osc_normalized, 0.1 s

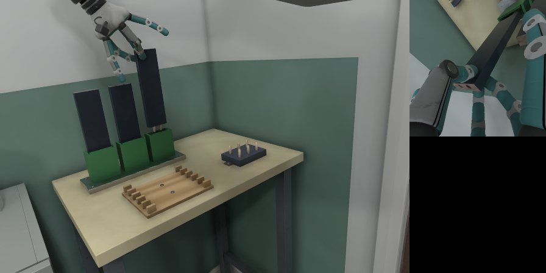R 657 -362 325, -23 -53 -82, 92 -38 -2, 11, tips 0 -14 146, 89 -29 145, 8 11 145, -7 11 145, -91 -30 144. Base. Camera 86 246 337, 51 -80 -31, -86 -50 -10

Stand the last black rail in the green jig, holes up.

[0.001, 0.000, -0.027, 0.000, 0.000, 0.000, 0.69, 0.000, 0.000, 0.000, 0.000, 0.000, 0.000, 0.000, 0.000, 0.000, 0.000, 0.000, 0.000, 0.000, 0.000, 0.000, 0.000, 0.000, 0.000]
